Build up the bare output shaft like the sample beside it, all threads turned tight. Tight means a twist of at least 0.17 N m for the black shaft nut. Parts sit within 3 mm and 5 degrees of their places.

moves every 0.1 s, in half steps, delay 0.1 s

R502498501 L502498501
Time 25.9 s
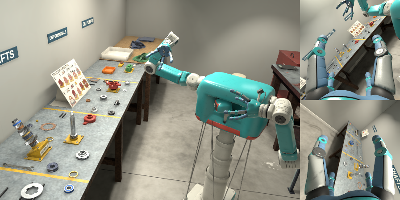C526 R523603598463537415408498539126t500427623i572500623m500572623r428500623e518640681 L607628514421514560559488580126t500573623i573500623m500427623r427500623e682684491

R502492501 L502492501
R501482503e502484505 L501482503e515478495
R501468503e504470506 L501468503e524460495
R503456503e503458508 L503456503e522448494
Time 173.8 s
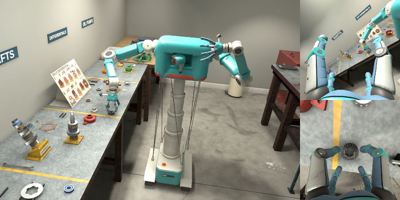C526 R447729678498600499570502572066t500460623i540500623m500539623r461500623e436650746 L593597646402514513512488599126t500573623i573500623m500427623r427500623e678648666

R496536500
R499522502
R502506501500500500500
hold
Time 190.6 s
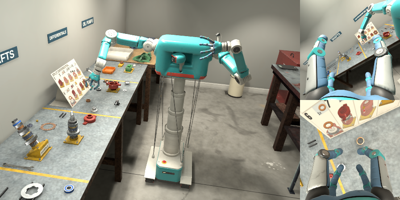C526 R401704714463593500590536524051t500468623i532500623m500532623r468500623e433616774 L593597655402514514513488598126t500573623i573500623m500427623r427500623e679648674

R506576533
R505558526502500501500
R502532516
hold
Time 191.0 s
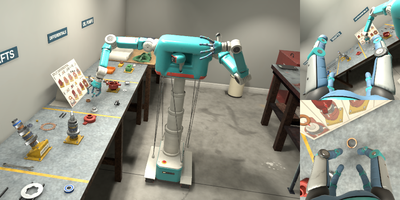C526 R403720721463593500590536524051t500468623i532500623m500532623r468500623e433626777 L593597655402514514513488598126t500573623i573500623m500427623r427500623e679648674

hold
hold
hold
hold
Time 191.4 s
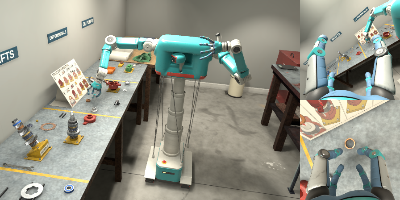C526 R403723722463593501590536524051t500468623i532500623m500532623r468500623e433627777 L593597655402514514513488598126t500573623i573500623m500427623r427500623e679648674

hold
R501496498
hold
hold
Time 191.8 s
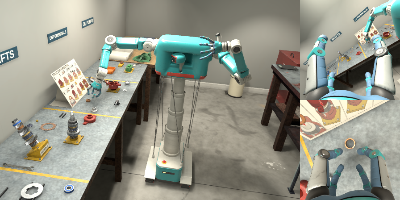C526 R403723722463593501590536524051t500468623i532500623m500532623r468500623e433627777 L593597655402514514513488598126t500573623i573500623m500427623r427500623e679648674

R501498503
R498500504499500497500
R489504506500500489500
R477508508500500478500
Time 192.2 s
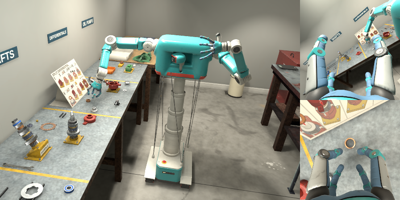C526 R403723722464593500590535524051t500468623i532500623m500532623r468500623e433627777 L593597655402514514513488598126t500573623i573500623m500427623r427500623e679648674

R470510509499500471500
R468512511498500469500
R468514511498500467500
R473516508498498469500
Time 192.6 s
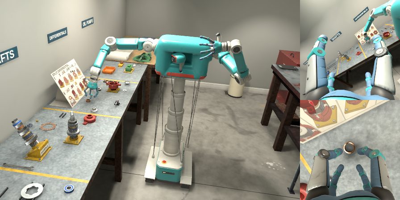C526 R397726724482598500596517523051t500468623i532500623m500532623r468500623e433630776 L593597655402514514513488598126t500573623i573500623m500427623r427500623e679648674

R480524507498498478500
R489532506500500489500
R497534503500500496500
R499530502
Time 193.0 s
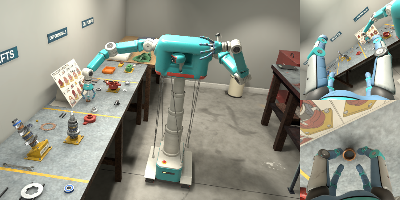C526 R393731725499600500597501524051t500468623i532500623m500532623r468500623e434641772 L593597655402514514513488598126t500573623i573500623m500427623r427500623e679648674

R499518502
hold
hold
hold
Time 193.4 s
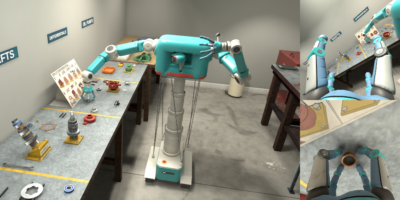C526 R393736725500600500597500524051t500468623i532500623m500532623r468500623e435645771 L593597655402514514513488598126t500573623i573500623m500427623r427500623e679648674

Rt500509500i492500500m500491500r509500500
Rt500505499i494500499m500494499r506500499
Rt500516494i477500491m500477491r523500491
Rt500505500i495500500m500495500r505500500
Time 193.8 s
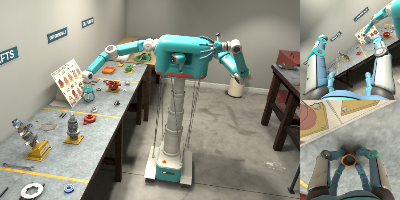C526 R393736725500600500597500524040t500474623i527500623m500526623r474500623e435645771 L593597655402514514513488598126t500573623i573500623m500427623r427500623e679648674

Rt500500501i503500501m500500501r500500501
Rt500511496i483500494m500484494r517500493
Rt500525485i465500477m500465476r535500476
Rt500532477i457500464m500457463r543500463
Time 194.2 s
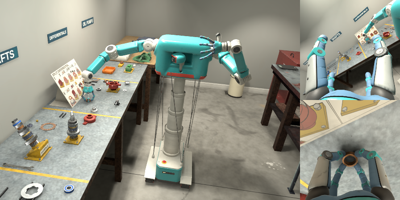C526 R393736725500600500597500524032t500477622i523500622m500522622r478500622e435645771 L593597655402514514513488598126t500573623i573500623m500427623r427500623e679648674

R500484500i459500465m500459464r541500464
R502462501i459500467m500460466r541500466
R506444496499498502500t500530479
R512436486498496504500
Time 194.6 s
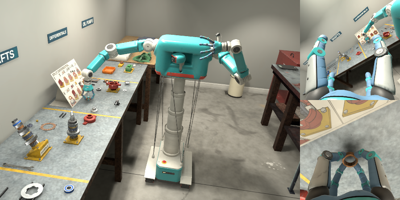C526 R393733725500600500597500524030t500478621i522500621m500521621r479500621e435642772 L593597655402514514513488598126t500573623i573500623m500427623r427500623e679648674

R522434472500492506500
R535432456498488510500
R544430447497488512500
R547430444497486514500
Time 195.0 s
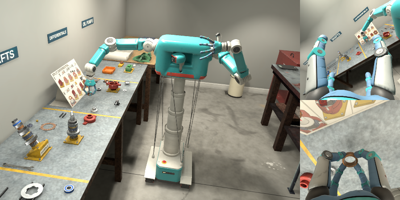C526 R399717718494600498595507531030t500478621i522500621m500521621r479500621e433630774 L593597655402514514513488598126t500573623i573500623m500427623r427500623e679648674

R547430444497486514500
R546430445497486512500
R546430445497486512500
R547430444497486514500
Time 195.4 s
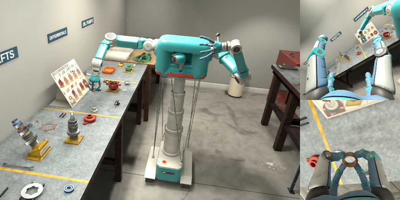C526 R409702705484599495590517540030t500478621i522500621m500521621r479500621e433620772 L593597655402514514513488598126t500573623i573500623m500427623r427500623e679648674

R547432444497486514500
R546432445497486512500
R546432445497486512500
R546432445497486514500
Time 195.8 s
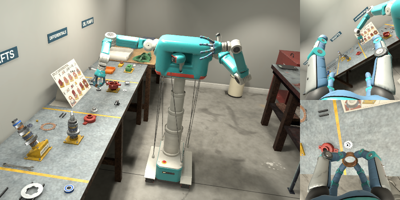C526 R419687692475596490583527549030t500478621i522500621m500521621r479500621e433618769 L593597655402514514513488598126t500573623i573500623m500427623r427500623e679648674

R542438450497486512500
R534448460498488510500
R523464475497494507500
R511484489
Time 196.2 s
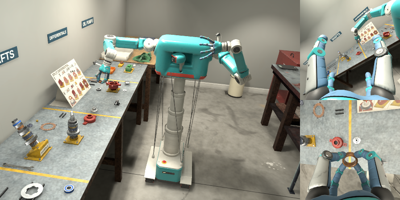C526 R427675682468593485575535556030t500478621i522500621m500521621r479500621e433621762 L593597655402514514513488598126t500573623i573500623m500427623r427500623e679648674

R502494501500500500500m500459465
R499498502
hold
B502500500
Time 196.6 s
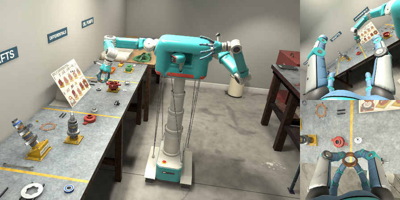C526 R428674681467593485575535556030t500478621i522500621m500521621r479500621e433621760 L593597655402514514513488598126t500573623i573500623m500427623r427500623e679648674

B509500500
B519500500
B529500500
B538500500
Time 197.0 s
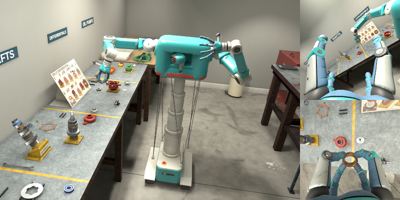C526 R427674675467593485575536556030t500478621i522500621m500521621r479500621e432621756 L592597650402514514513488599126t500573623i573500623m500427623r427500623e678648670

B546500500
Ri460501468 B553500500
B559500500
B563500500
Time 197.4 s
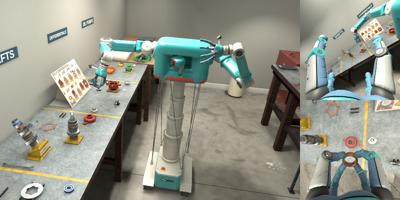C526 R423674654467593485575535556030t500478621i522500621m500521621r479500621e429621736 L589597628402514514513488599126t500573623i573500623m500427623r427500623e675648650

B566500500
B567500500
B566500500
B565500500
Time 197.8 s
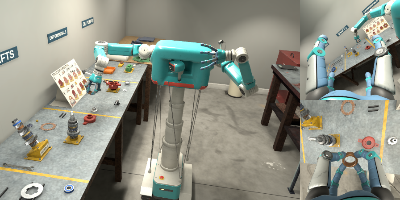C526 R419674625467593485575535556030t500478621i522500621m500521621r479500621e424621708 L584597599402514514513488598126t500573623i573500623m500427623r427500623e671648622

B561500500
B555500499
B549500499
B542500499
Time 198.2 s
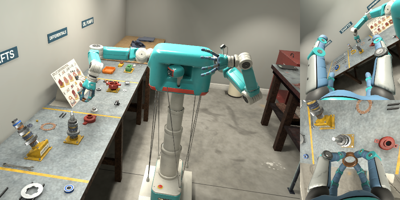C526 R415675599467593485575535556030t500478621i522500621m500521621r479500621e420621682 L580597573402514514513488598126t500573623i573500623m500427623r427500623e666648595

B533500499
B523500499
B513500499
Ri460501469m499459464r540501465
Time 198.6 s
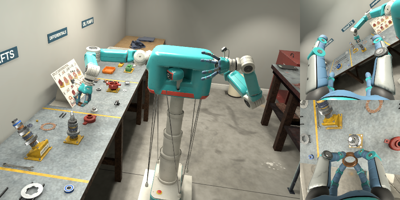C526 R413675587467593485575535556030t500478621i522500621m500521621r479500621e418621667 L578598561402514514513488598126t500573623i573500623m500427623r427500623e664648581

hold
hold
hold
R497502497503500493500
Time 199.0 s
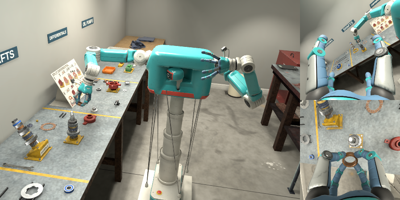C526 R413674587467593485575535556030t500478621i522500621m500521621r479500621e417621666 L578597561402514514513488598126t500573623i573500623m500427623r427500623e664648579

R494506498507498483500
R494508500511498479500
R493510497512498475500
R492514494511496472500
